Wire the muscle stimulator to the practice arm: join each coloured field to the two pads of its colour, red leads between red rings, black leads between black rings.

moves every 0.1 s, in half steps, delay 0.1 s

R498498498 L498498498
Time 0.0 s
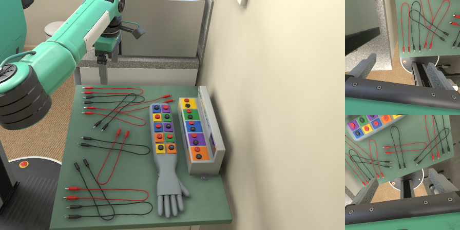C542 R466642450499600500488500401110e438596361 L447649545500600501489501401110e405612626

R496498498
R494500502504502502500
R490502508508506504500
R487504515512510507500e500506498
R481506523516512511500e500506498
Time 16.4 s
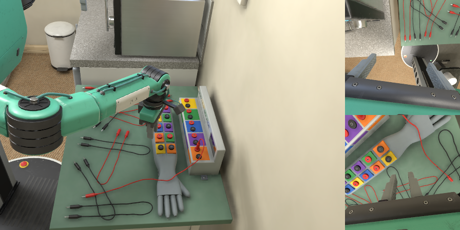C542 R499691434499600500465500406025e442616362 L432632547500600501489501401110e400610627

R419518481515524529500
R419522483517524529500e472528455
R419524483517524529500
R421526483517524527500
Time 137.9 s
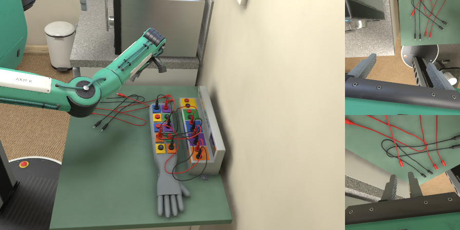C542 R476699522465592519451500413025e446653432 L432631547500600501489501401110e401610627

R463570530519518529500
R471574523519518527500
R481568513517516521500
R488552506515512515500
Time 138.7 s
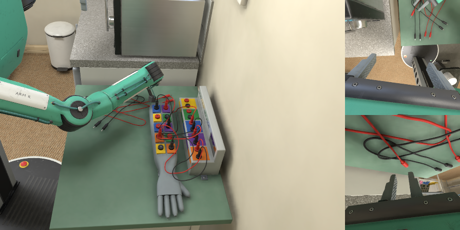C542 R468720530449575543436500423025e437672433 L432631547500600501489501401110e401610627

R498498498500500500500
R494500500
R484510507
R472524511500498500500
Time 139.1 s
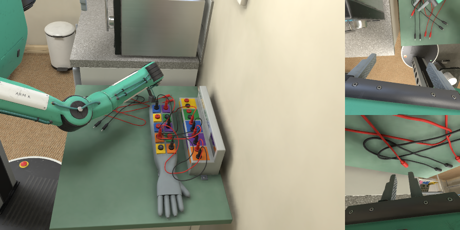C542 R468720530449574543436500423025e437672434 L432632547500600501489501401110e401610627

R467534515
R471538513500498500500
R478538509
R488532504
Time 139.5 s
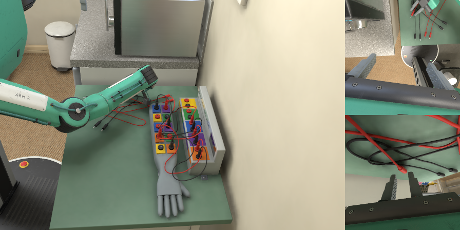C542 R462728533448574542437500422025e434676436 L432631547500600501489501401110e401610627

R492520500
R496506498
hold
hold
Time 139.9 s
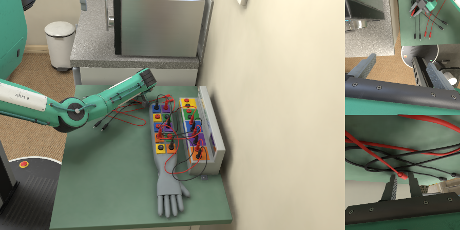C542 R461731533448574542437500422025e433677437 L432631547500600501489501401110e401610627

hold
R496502498500500498475
R496500498
hold
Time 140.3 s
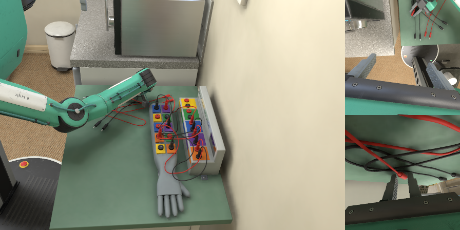C542 R461731533448574542437500422013e433677437 L432632547500600501489501401110e401610627

hold
hold
hold
hold
R500472498496496492500
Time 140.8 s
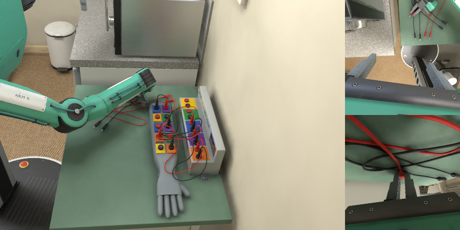C542 R461731533448574542437500422011e433678437 L432631547500600501489501401110e401610627

R504442496489490484500e526462497
R509422488483486479500e534444493
R517420473481484475500
R526426461481484473500
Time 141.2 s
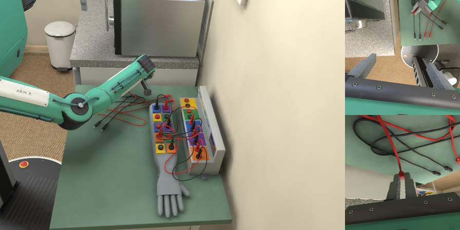C542 R462721533453582534442500419011e437672435 L432632547500600501489501401110e401610627

R534436453483484471500
R538446448483484471500
R538452446485482471500
R540454444485482471500
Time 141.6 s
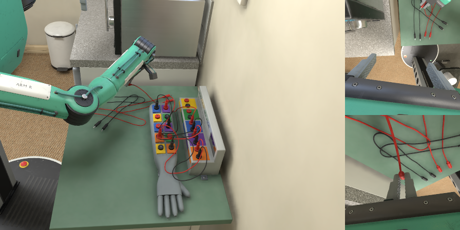C542 R469708524468593518452501412011e444660431 L432631547500600501489501401110e401610627

R538456444485484469500
R538456444487484469500e521452465
R536456444489484468500e521450463
R538458442489484468500
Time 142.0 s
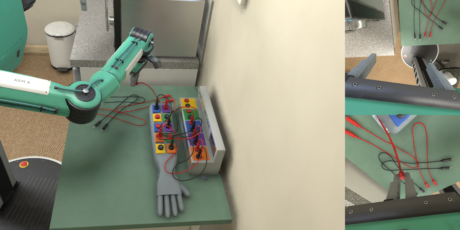C542 R479698511491600504465501406011e449651423 L432631547500600501489501401110e401610627

R538460444489484468500
R538464442491484468500
R538466440491484466500
R539474438493484466500
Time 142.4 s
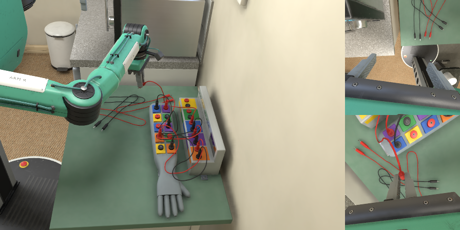C542 R487690499514599497476501403011e452642413 L432632547500600501489501401110e401610627

R539480438493484468500
R539486436495484468500
R539490436497484466500e495484430
R539498434497484466500e491488426
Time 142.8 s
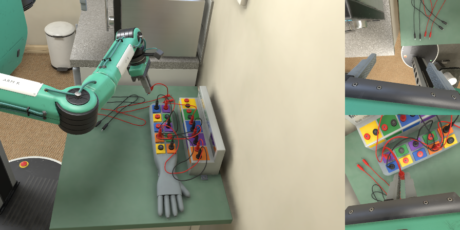C542 R496687487538593496488500401011e452638400 L432632547500600501489501401110e401610627

R539504436497484466500e487498426
R536522440499484466500e483512431
R528540449501484466500e481522439
R517558463501484466500
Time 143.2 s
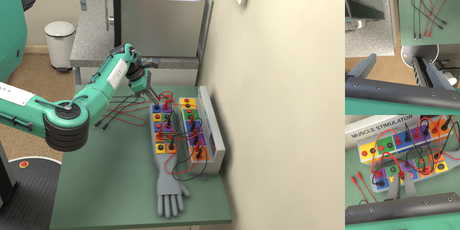C542 R504689475557582499499500400011e450637385 L432632547500600501489501401110e401610627

R507568478501484468500
R500566490501488476500
R496552496501492486500e488538492
R496528498502496494500e494518498
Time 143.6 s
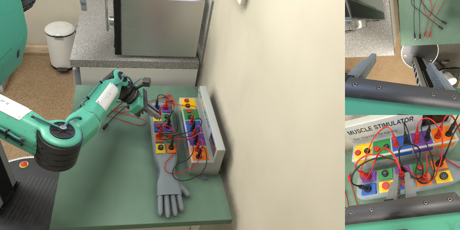C542 R506702470573568507510500400010e445646377 L432631547500600501489501401110e400610627

R498508498e498506500
Re500502502
hold
hold
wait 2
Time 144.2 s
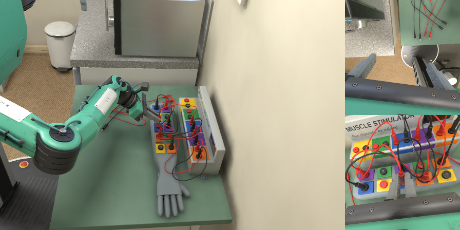C542 R506706470574566509511500401010e445648377 L432632547500600501489501401110e400610627

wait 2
R498502500498500506500
R496508502494500512500
R496510502
R498510500
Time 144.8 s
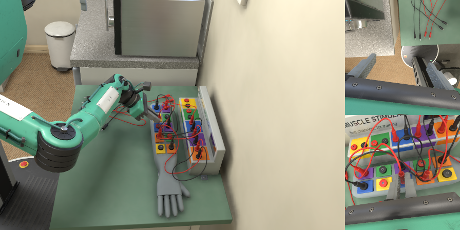C542 R506707471571570507511498401011e445648378 L432631547500600501489501401110e400610627

R498512498
R498512498
R498508498
hold
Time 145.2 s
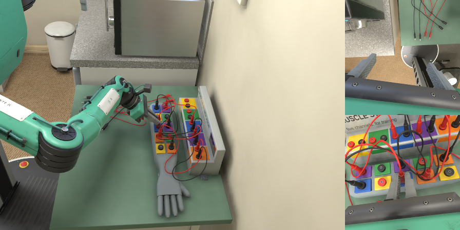C542 R506710471571570507511498401011e445649379 L432631547500600501489501401110e400610627

R498500498500500502500
hold
hold
hold
R498510498e502502506
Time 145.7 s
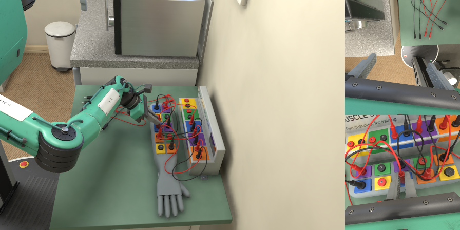C542 R506710471570571507511498401011e445649379 L432632547500600501489501401110e400610627

R496520498e500508506
R496526498e498512506
R496528498
R496528498
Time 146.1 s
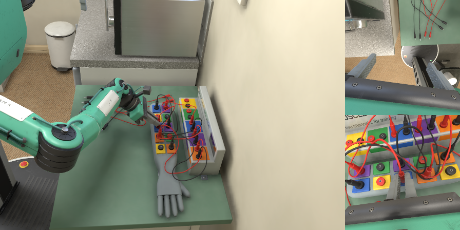C542 R506712471571570507511498401011e445650379 L432631547500600501489501401110e401610627

R496520498
R498508498
R498496498
R496492498
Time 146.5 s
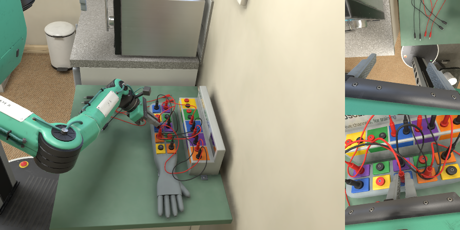C542 R506712471571570507511498401011e445650379 L432632547500600501489501401110e400610627

hold
hold
hold
R496492498500500498514
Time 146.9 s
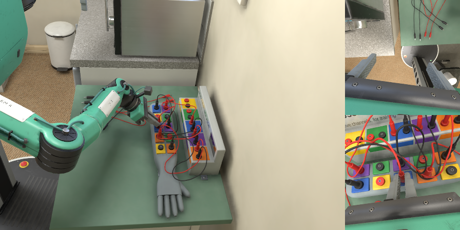C542 R506712471570571507511499401011e445650379 L432631547500600501489501401110e400610627

hold
hold
hold
R498496498
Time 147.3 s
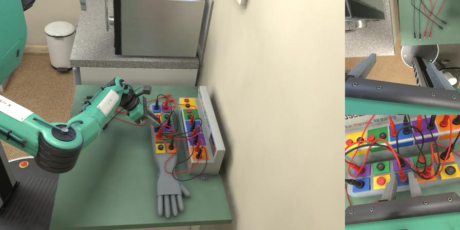C542 R506711471571571507511498401025e445650379 L432631547500600501489501401110e400610627

R486478499500500502500
R474458497500498506500e504472488
R468452495499490516500e505456482
R470458495497484526500
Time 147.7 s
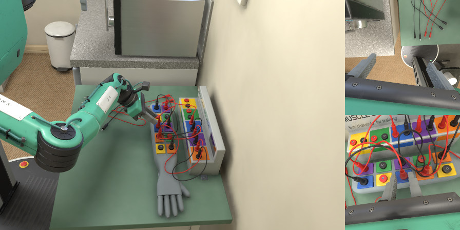C542 R503706470568573508513499401025e445647378 L432632547500600501489501401110e400610627

R470462499495482532500
R468466503493482534500
R464468505493482532500
R460474508491482532500
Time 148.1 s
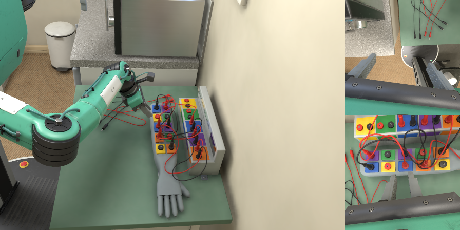C542 R496699471548587512525499403025e446638375 L432631547500600501489501401110e401610627

R456478510491482532500
R454486512489482532500
R457492514487480531500e511480528
R457498516487480531500
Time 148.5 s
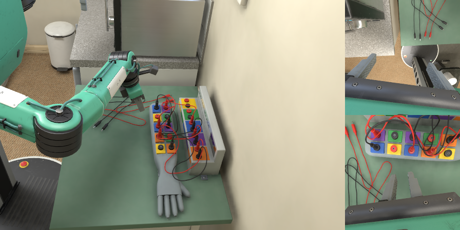C542 R488695473526596511538500408025e448633377 L432631547500600501489501401110e400610627

R457502518487482531500
R457508520485482529500
R459512520483480529500
R459516520483482529500
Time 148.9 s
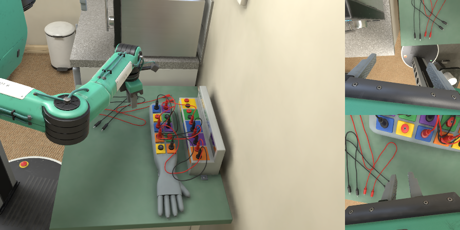C542 R479696477503600503551501414025e450631385 L432632547500600501489501401110e400610627

R461516520483482527500
R461518520481482525500
R463520520479482525500
R463522520479482525500
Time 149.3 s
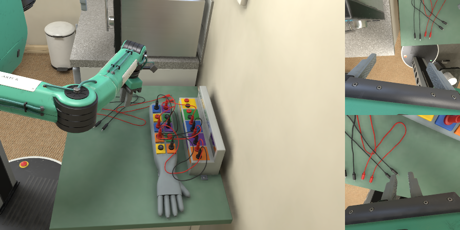C542 R471700482484598489561501421025e452633398 L432631547500600501489501401110e401610627

R463524518477480525500
R465524515477480523500
R465528513477482523500
R468530511477482521500
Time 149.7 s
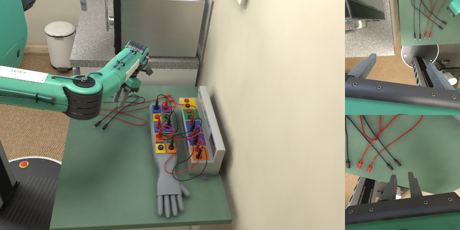C542 R465705485471592472571501429025e452637413 L432632547500600501489501401110e401610627

R470534509475482521500
R474538507473480519500
R478542501473480519500e475528583
R484542497473482517500e471530579
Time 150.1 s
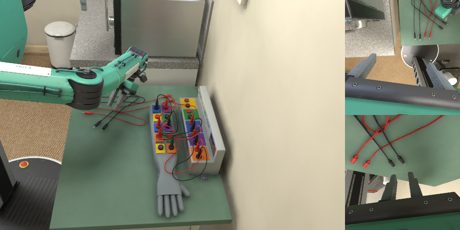C542 R459713488462578449581500441025e450643429 L432631547500600501489501401110e401610627

R490534494479486513500e475520569
R492524492484488509500e482508553
R496510492
hold
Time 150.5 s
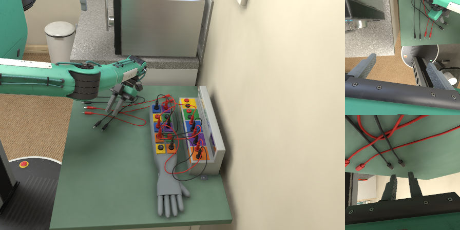C542 R457720487461566435586500449025e445647442 L432632547500600501489501401110e401610627

hold
hold
R487510485
R479524471
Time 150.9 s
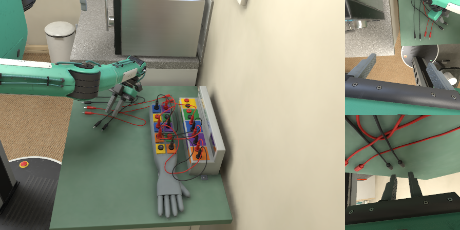C542 R457720487462566435586500449025e445647443 L432631547500600501489501401110e401610627

R476534463
R479536467
R485536477500498500500
R491532486
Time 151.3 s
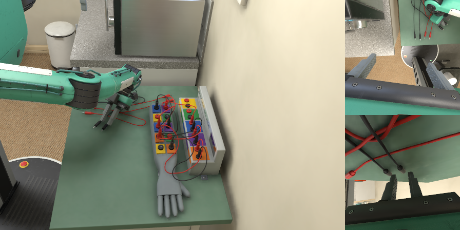C542 R453727480462566435586500449025e446650436 L432631547500600501489501401110e401610627

R494520494
hold
hold
R498502496500500500475
hold
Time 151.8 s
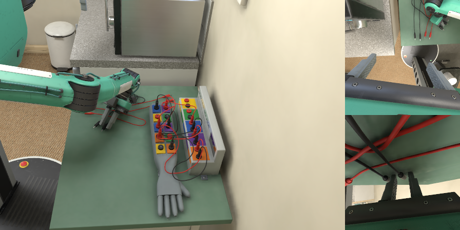C542 R452730479462566435586500450025e445653436 L432631547500600501489501401110e401610627

R496502498
R496502498502500500500
hold
hold
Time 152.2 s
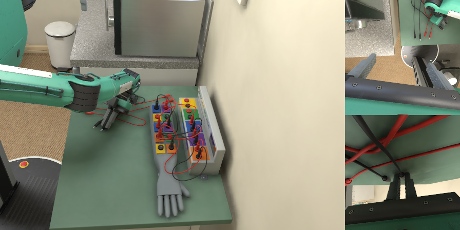C542 R453730479462565434586499450011e445653436 L432632547500600501489501401110e401610627

R498470498510506496500e515474477
R502440496518512491500e526450445
R520418495523516485500e529436429
R534416497525520483500e523438427
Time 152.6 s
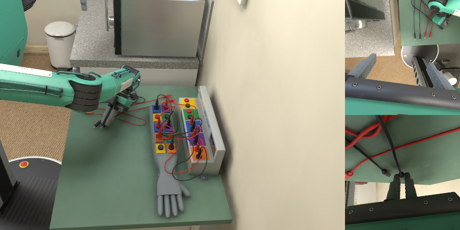C542 R453725479462571440585500447011e448648430 L432632547500600500489500401110e401610627

R548420498527520481500e519442435
R558428500527520481500e514450441
R564436501525520479500e508458448
R566440501525522477500e506462454
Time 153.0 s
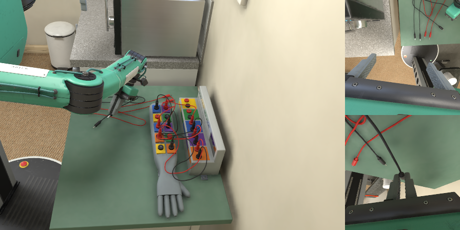C542 R461711479465583457578500437011e453635416 L432632547500600501489501401110e401610627

R568444499525520475500e502464452
R568446497523520475500e500468456
R568446499523520475500e501468464
R568452501521520473500
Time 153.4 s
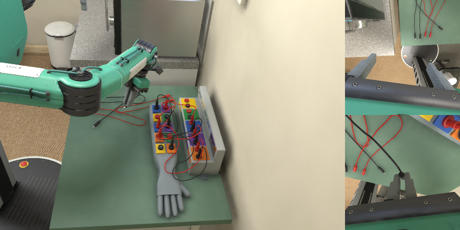C542 R477697479477595480566500425011e453627405 L432631547500600501489501401110e400609627

R570456501521520473500
R574462501521520471500
R574472501519520471500
R576478503517520471500
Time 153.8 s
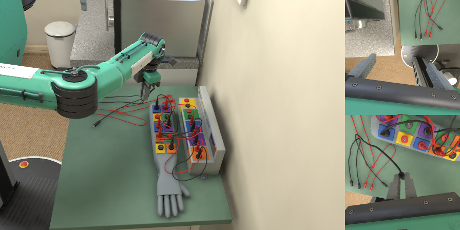C542 R492689480494600497554501416011e453623398 L432631547500600501489501401110e400610627

R576486503517520469500e500496492
R578490503517520469500e500494496
R576492503515520467500
R576494503513520467500
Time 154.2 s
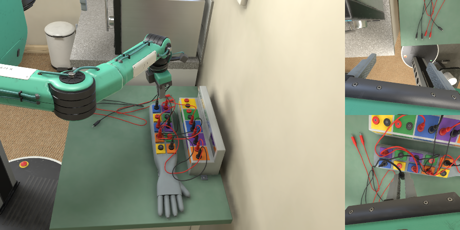C542 R509686480516598508542501409011e453621396 L432632547500600501489501401110e400610627

R576494505513520467500
R574500505513520467500
R570512505511520468500
R564526505509520468500e503522528 Le502500500
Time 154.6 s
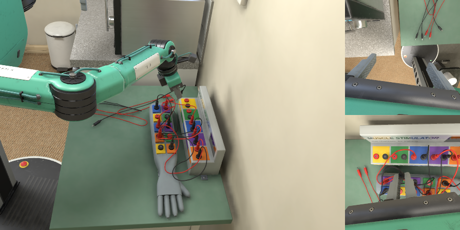C542 R525685482539591513528501404011e453623397 L432631547500600501489501401110e401610627

R548550506507522466500e501528528
R530564503505520468500
R512568504505514476500
R500556500503508484500
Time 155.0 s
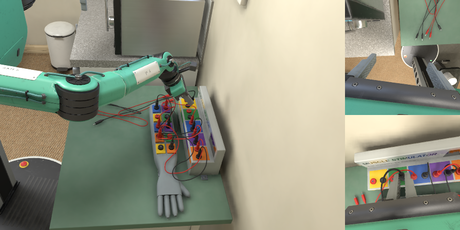C542 R536692483558580510516501401011e453629401 L432631547500600501489501401110e401610627

R496532498
R496510498500502498500
hold
hold
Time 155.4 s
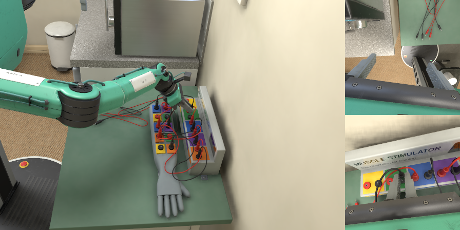C542 R537702483567574508510502401011e453634402 L432632547500600501489501401110e401610627

hold
hold
R498510504496500500500
R500520510492500502500
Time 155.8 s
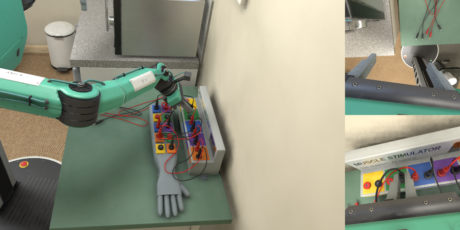C542 R537702483566574508510501401011e453634403 L432632547500600501489501401110e401610627

R498520510
R498512502
R496512496
R498512496
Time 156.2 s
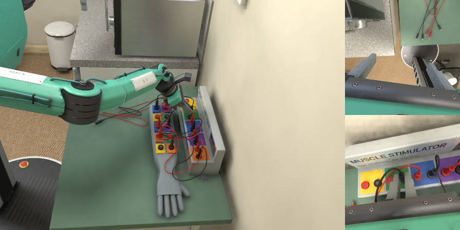C542 R537706485566575505510498401011e452637407 L432632547500600501489501401110e401610627

R498508498
hold
hold
R496512498e500502508
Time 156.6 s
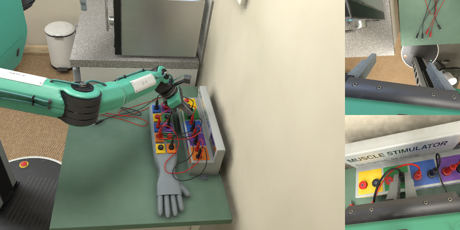C542 R538708485566575505510498401011e452638407 L432631547500600501489501401110e401610627

R496522498
R496526498
R494530498
R496528498
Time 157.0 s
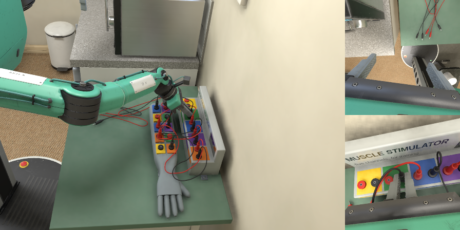C542 R537709485567574505510498401011e452638408 L432631547500600501489501401110e401610627

R496522498
R496510498
R496498498
R496494498
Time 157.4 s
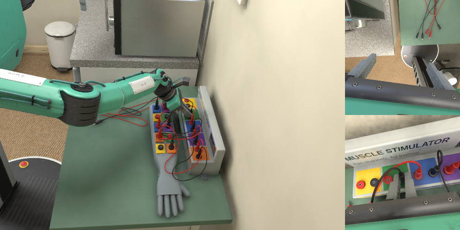C542 R538710485567574505510498401011e452639408 L432632547500600501489501401110e401610627

hold
hold
hold
R496494498500500500514
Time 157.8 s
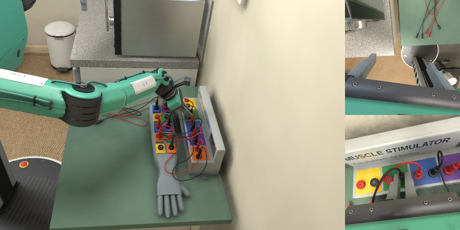C542 R538710485566575505510498401011e452639407 L432632547500600501489501401110e401610627

hold
hold
hold
R496494498
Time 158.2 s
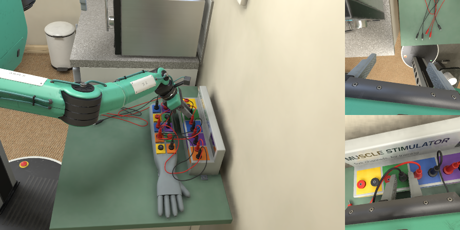C542 R537709485566575505510498401025e452638407 L432631547500600501489501401110e401610627

R484474497500500502500
R468448497500502506500e503464482
R452430498499504520500e506450488
R438426503497506532500e504448496
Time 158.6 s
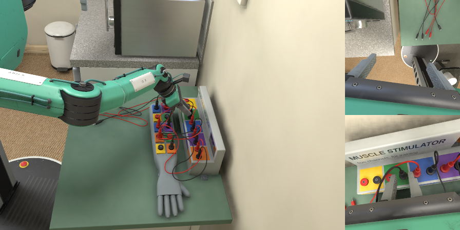C542 R536706484565576505510498401025e453635405 L432632547500600501489501401110e401610627

R428434511498508538500e502458506
R419448517500508540500e502472512
R411464524500508540500e501484520 Le500500500
R409474528500508540500e501492524
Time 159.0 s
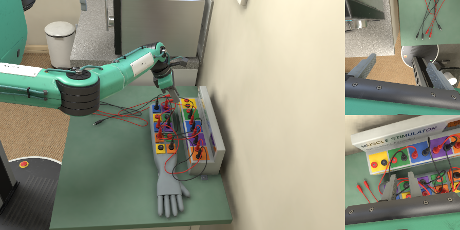C542 R521692487544590501505499400025e453625404 L432632547500600501489501401110e401611627

R405486534500508540500e501502534
R405498534500508540500e501512536
R405504536502508540500e499520532
R407508536502508540500e499524534
